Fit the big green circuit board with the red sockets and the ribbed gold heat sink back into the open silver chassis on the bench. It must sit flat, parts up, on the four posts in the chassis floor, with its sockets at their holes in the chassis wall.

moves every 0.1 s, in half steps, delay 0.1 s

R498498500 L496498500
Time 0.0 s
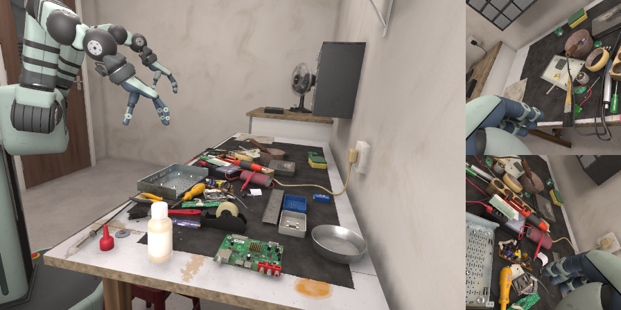C516 R444528419499600500587501549080t513490603i518589604m503590605r489590602e371458440 L427510528501600500413501451080t513510603i518411604m503411605r489410602e338466532

hold
Ri501500500r500491501
Rm501500500r500464495
Ri502500500m502500500r502447473 L498500502
Rr502457456
Rr502481464
Rr501496482
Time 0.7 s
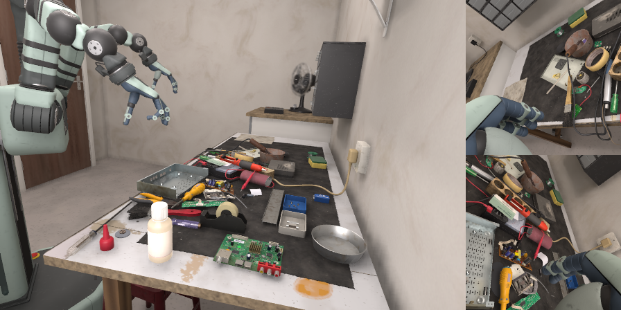C516 R444528419499600500587501549080t513490603i520589604m505590605r491534569e371459440 L427510528501600500413500451080t513510603i518411604m503411605r489410602e339466532

Rr500499494
Ri500499501r500500495
R506502494t500503501i500494501m500496500
R521506485500502498500t500507501i500490501m500493500e536510496
R539512472500508498500t500510501i500489500m500490500e562518499
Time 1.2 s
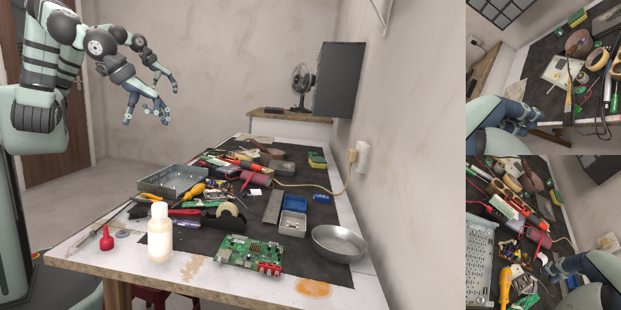C516 R444529419499600500587501549080t513490603i520586605m505589605r491533556e372459440 L427510528501600500413501451080t513510603i518411604m503411605r489410602e339466532

R554518461498514498500t500511500m500489500e574524498
R568522451498520496500t500511500i500494499m500489500e580532492
R575524444498524496500t500511500i500493500m500489500e575536480 L496498500
R581526440498528496500t500511500i500490500m500489500
R583528440498528496500t500511500i500490500m500489500
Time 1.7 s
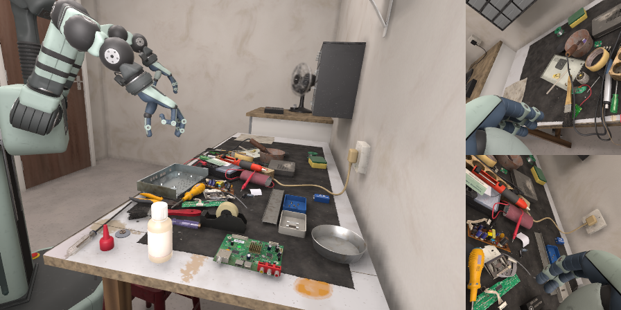C516 R463535406500600498594500533050t513508605i520571605m505571605r491534556e393467436 L427511528501600500413501451080t513510603i518411604m503411605r489410602e338466532

R583528440496528494500t500511499i500495500m500495499r500500499
R585528440496526494500t500499500i500499500m500499500r500501500
R585528440496526496500t500499500i500498500m500499500r500501500
R585532440496528496500t500503500i500497500r500500501
R583538442496528496500t501520496i499490498m500491498r500500498
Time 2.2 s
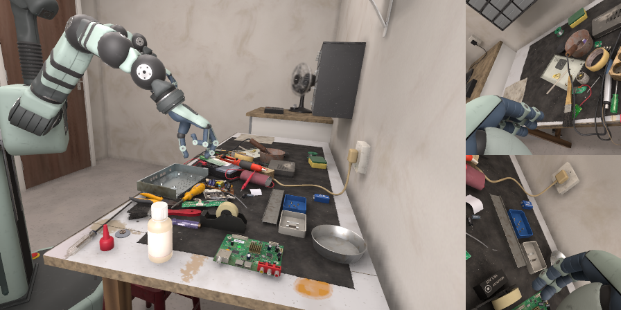C516 R486543389502600495600498509035t513515604i520563605m505563605r491534555e407480424 L427510528501600500413501451080t513510603i518411604m503411605r489410602e338466532

R581542444496528496500t500501500i500499500m500499500r500499500
R577550446496528496500
R576560450496526496500r500500501
R568568457496526496500
R556574463496524496500
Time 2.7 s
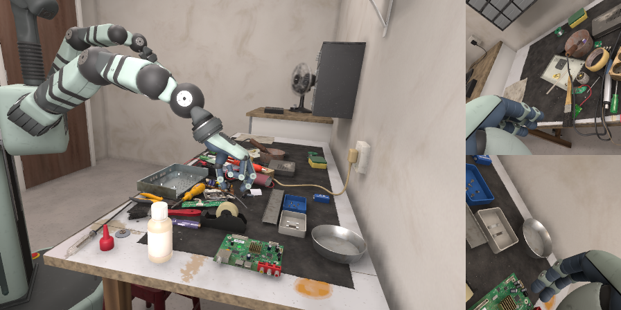C516 R505556376503600491599496487030t513518604i520561605m505561605r491533555e417498415 L427510528501600500413501451080t513510603i518411604m503411605r489410602e338466532

R541570476496516498500
R525560487498508498500
R514544491
R504530494500502498500
R496516498
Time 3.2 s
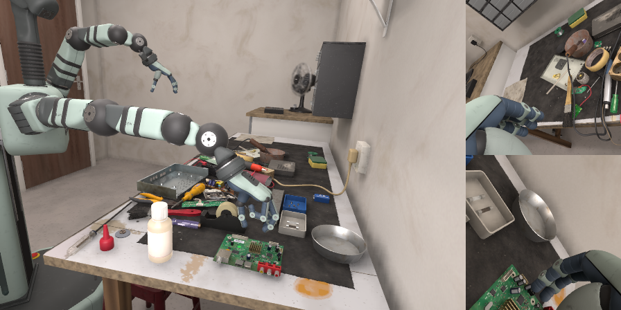C516 R516572369503599489596494474032t513517604i520561605m505562605r491534555e422527406 L427510527501600500413501451080t513510603i518411604m503411605r489410602e338466532

hold
hold
hold
hold
R498500500498500498500
R498508496e507514512 Le504502500
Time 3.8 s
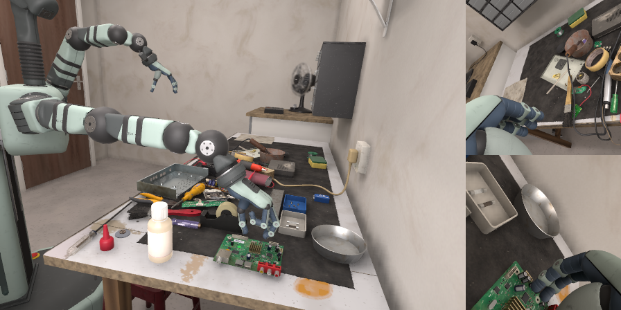C516 R516575368503599488596494473032t513517604i520561605m505562605r491534555e422530406 L427510528501600500413500451080t513510603i518411604m503411605r489410602e338466532

R494516494498502500500e504512510
R492522494498504500500e504512510 Le504504496
R494522498e502526506 Le504500496
R494520500498502498500e500534504
R494516500e500518502
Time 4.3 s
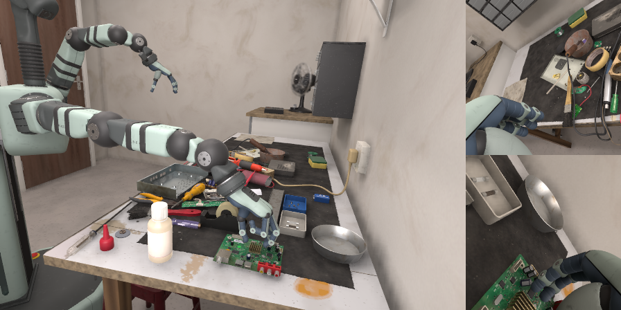C516 R516579366504599487596493471032t513517604i520561605m505562605r491534555e423533407 L427510528501600500413500451080t513510603i518411604m503411605r489410602e338466532

R494508502e504492502
R492500504504500500500
R488498505508500502500i500501500
R484498503512500501500e497484488
R482496503516498501500e495472486
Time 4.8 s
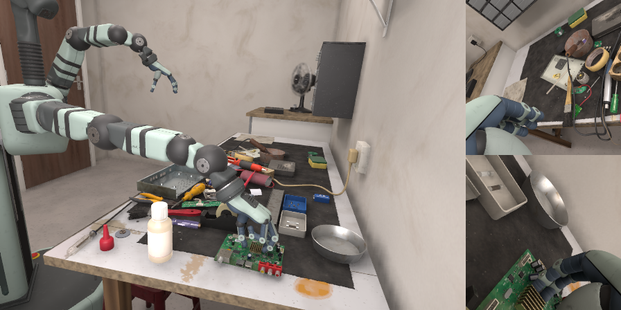C516 R516582366504599489595493471032t513517604i520561605m505562605r491534555e423534407 L427510528501600500413500451080t513510603i518411604m503411605r489410602e338465532

R482496505514498499500
R486496505508498500500
R490496504504500500500
hold
hold
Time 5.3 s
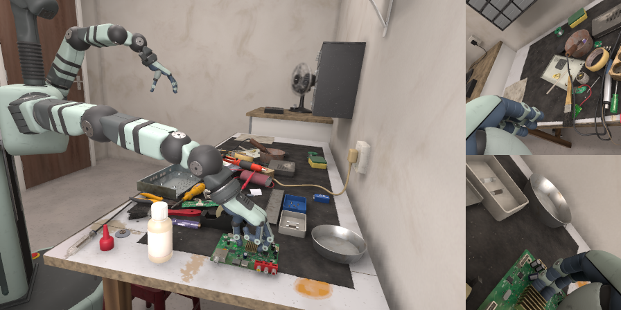C516 R513582367504600499596496471032t513517604i520562605m505562605r491534555e421528404 L427510528501600500413501451080t513510603i518411604m503411605r489410602e338465532

Rt500502500i500498500m500498500
Rt500505500i500495500m500495500
Rt500509500i500492500m500492500
Rt500510500i500490500m500490500
Rt500501500i500495500m500497500
Rt501507498i500497499m500497498r500500499
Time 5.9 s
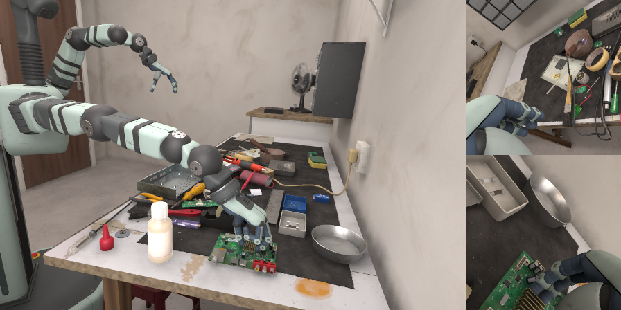C516 R513582367504600499596496471022t512522605i520556606m505557606r491534555e421528404 L427510528501600500413500451080t513510603i518411604m503411605r489410602e338465532

Rt502516495i499494498m500494497r500500497
Rt502523492i499491497m500491496
hold
Rt502522493i498489496m499489496r500500498
Rr500500498
Rr500500498
hold
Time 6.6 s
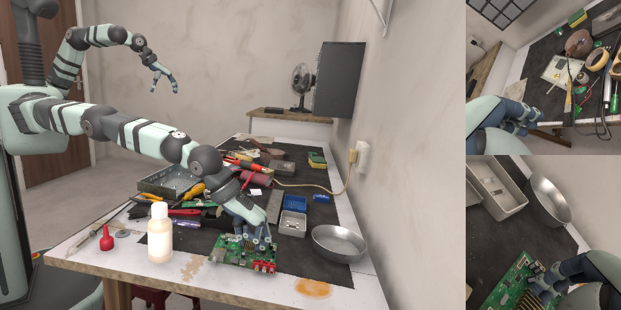C516 R513582367504600499596496471019t512523604i519555605m505556605r491534551e421528404 L427510528501600500413500451080t513510603i518411604m503411605r489410602e338465532

Rr500500498
hold
R494492502
R492482502r500501498
R492466502
R490450502
R488432505
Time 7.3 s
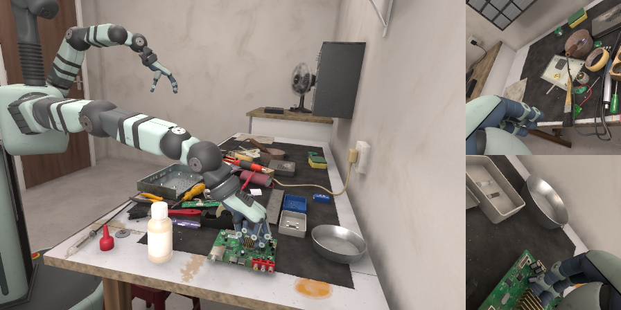C516 R513579367504600499596496471019t512523604i519555605m505556605r491535548e421524404 L427510528501600500413500451080t513510603i518411604m503411605r489410602e338465532

R484416509498502500500r500501499
R477416523498510500500
R464430542498524500500
R457448554498534500500
R453466558498536500500
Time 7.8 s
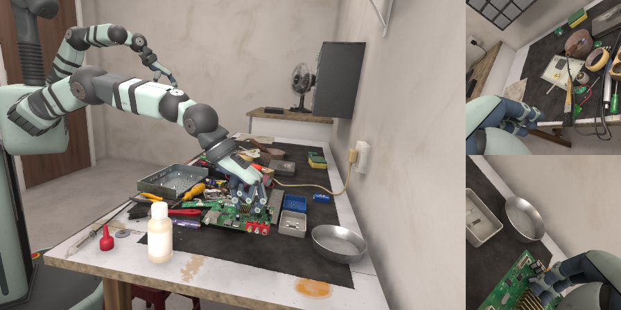C516 R509561372504600499593496463019t512523604i519555605m505555605r491536547e416503406 L427510528501600500413500451080t513510603i518411604m503411605r489410602e338465532

R455482562498536502500
R457492564498538502500
R457496566498538500500
R455496564498536500500
R455496564500536502500
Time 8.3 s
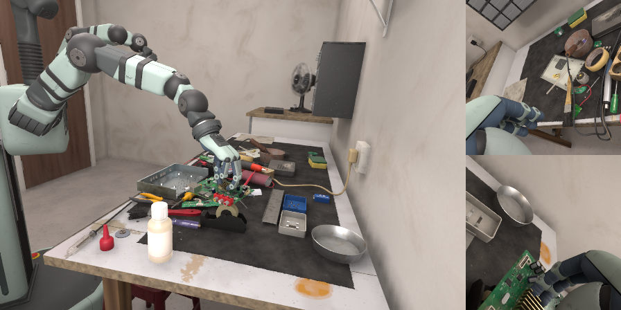C516 R498557389502600497575496434019t512523604i519555605m505555605r491536547e411487416 L427510528501600500413500451080t513510603i518411604m503411605r489410602e338466532

R455498566500538502500
R459500564500536500500
R459498566500536500500
R457498566500538502500
R457498564498538502500
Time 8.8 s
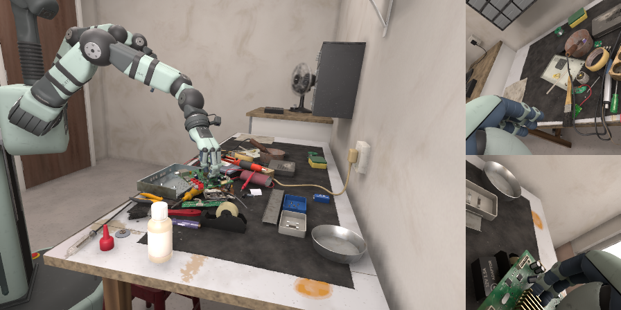C516 R486557408500600496546496411019t512523604i519555605m505555605r491536547e411483432 L427510528501600500413500451080t513510603i518411604m503411605r489410602e338465532

R457498566498538502500
R457498566500536502500
R457498564500536500500e499510570
R457498564500536500500e494510580
R457498564500538502500e492514580
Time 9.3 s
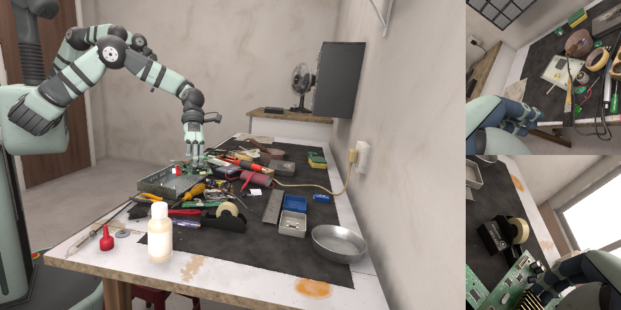C516 R476557425498600496513496401019t512523604i519555605m505555605r491536547e411484450 L427510528501600500413500451080t513510603i518411604m503411605r489410602e338466532

R457500564500538502500e492518579
R457506562500538502500e490524573
R459512562500536500500e493528562
R459518562502536500500e495530554
R459526560502536502500e498532548
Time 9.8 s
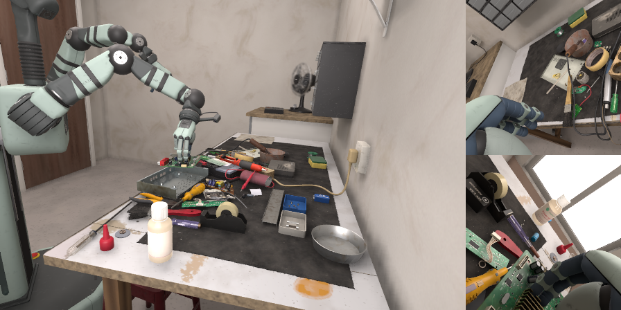C516 R466559441496600497482496402019t512523604i519555605m505555605r491536547e409488465 L427510528501600500413500451080t513510603i518411604m503411605r489410602e338466532

R464532550500528502500e500528536
R474536539500516500500e503520520
R479534527500508500500
R487524515
R492514506
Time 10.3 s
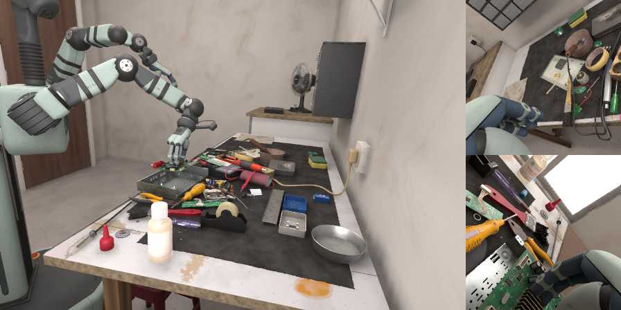C516 R458567453495600498461496408019t512523604i519555605m505555605r491536547e409493472 L427510528501600500413500451080t513510603i518411604m503411605r489410602e338465532

hold
hold
hold
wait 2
R494496500
hold
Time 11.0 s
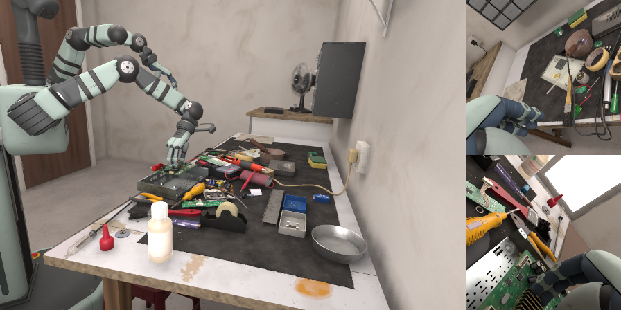C516 R458569454494600498461496408019t512523604i519555605m505555605r491536547e409493472 L427510528501600500413500451080t513510603i518411604m503411605r489410602e338465532

hold
hold
hold
R498502502502500500500
R500506502
R500508502
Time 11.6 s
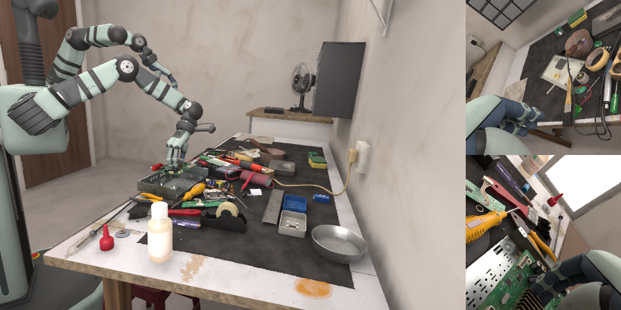C516 R457570455494600499461497408019t512523604i519555605m505555605r491536547e409493471 L427510528501600500413500451080t513510603i518411604m503411605r489410602e338465532

R500508504502502502500
R500508504
R500508504
R498510504502500500500
R498508504
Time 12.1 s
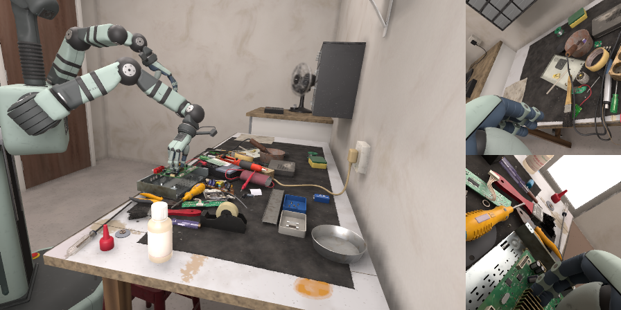C516 R458572455493600500461498408019t512523604i519555605m505555605r491536547e411495472 L427510528501600500413500451080t513510603i518411604m503411605r489410602e338465532

R500508504502500500500
R500508504
R500508504502500500500
R498508502
R498510502
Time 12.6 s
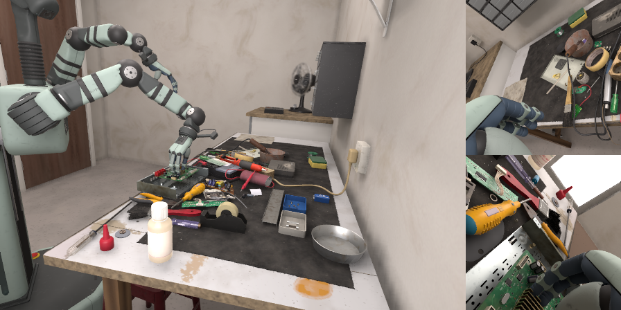C516 R459575456493600502460499408019t512523604i519555605m505555605r491536547e412497471 L427510528501600500413500451080t513510603i518411604m503411605r489410602e338465532

R498510500
R498510500
R496508500
R496508500
R496510500
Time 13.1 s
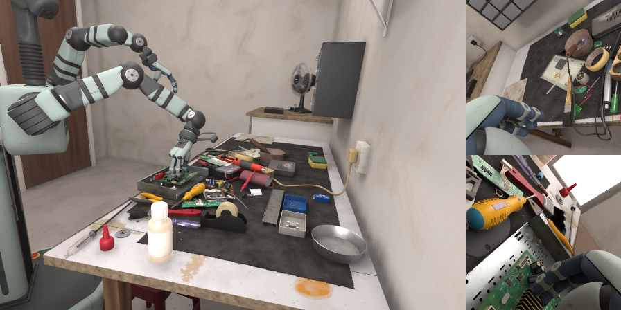C516 R459578457493600502460499408019t512523604i519555605m505555605r491536547e413498470 L427510528501600500413500451080t513510603i518411604m503411605r489410602e338465532

R498510500
R498510500
R496510500
R496508500
R496498500
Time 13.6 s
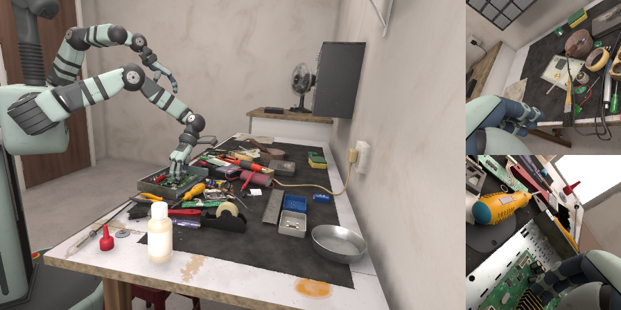C516 R459581457493600502460499408019t512523604i519555605m505555605r491536547e414500470 L427510528501600500413500451080t513510603i518411604m503411605r489410602e338465532

hold
hold
hold
hold
hold
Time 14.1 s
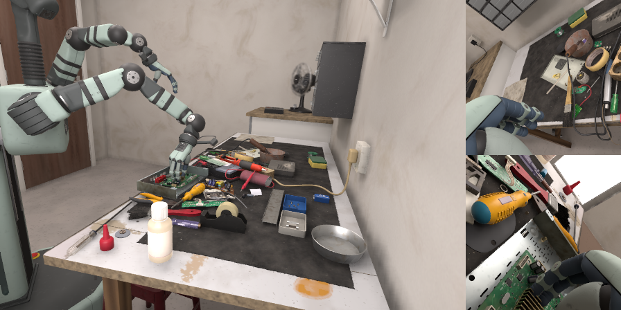C516 R459581457493600502460499408019t512523604i519555605m505555605r491536547e414500470 L427510528501600500413500451080t513510603i518411604m503411605r489410602e338465532

R492498502t502522492i500490497
R488498503
R490498502
hold
hold
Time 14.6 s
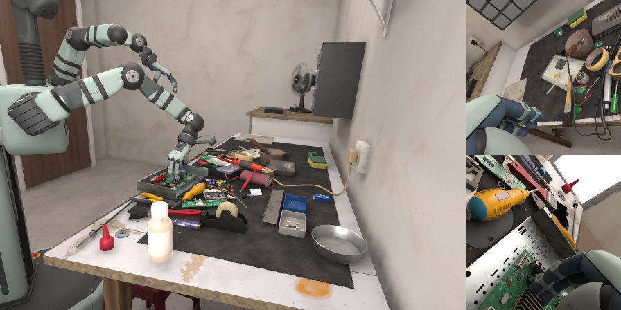C516 R458581457493600502460499408019t513523604i521555605m505556605r491536547e414499469 L427510528501600500413500451080t513510603i518411604m503411605r489410602e338465532

hold
R496498500500502500500
R494498500500506500500
R490498502
R488498503
R488498503
R488498505
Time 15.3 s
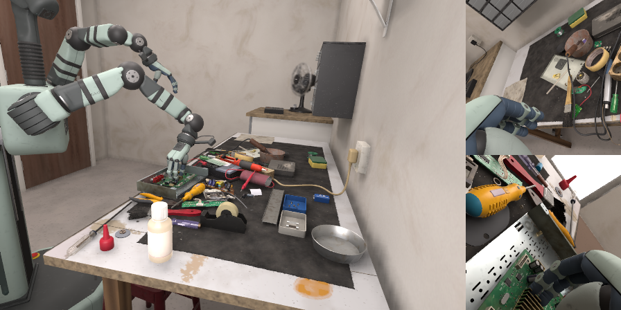C516 R457581457493600502458499409019t513523604i521555605m505556605r491536547e414499469 L427510528501600500413500451080t513510603i518411604m503411605r489410602e338465532

R488498505
R490498502
R492498502
hold
hold
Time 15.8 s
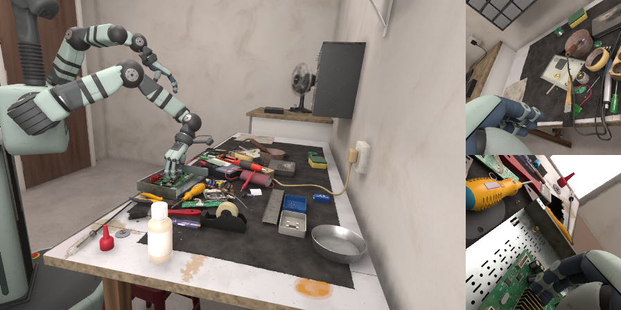C516 R455581458493600502458499409019t513523604i521555605m505556605r491536547e414497468 L427510528501600500413500451080t513510603i518411604m503411605r489410602e338465532

hold
R498500500t501511497i499495499m500494498
Rt501500500i500499500m500499500
Rt500499500i500501500m500501500
hold
Rt500500499i500501500m500501500
Rt500499500i500502500m500501500
Rt500497500i500504500m500503500
Ri500505500
R496496500t500499500
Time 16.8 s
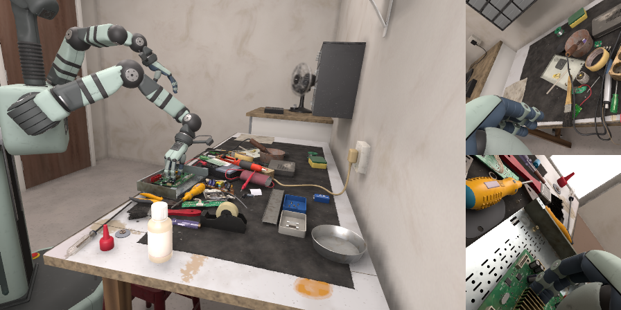C516 R455581458493600502458499409025t513520604i521556605m505559606r491536547e414497468 L427510528501600500413500451080t513510603i518411604m503411605r489410602e338465532

R494492500i501504500
R494484500
R494470500i500499500m500499500r500499502
R494458500t500496500i499502500m500503499r500499504
R494448500t500493500i499506500m500507499r500498505
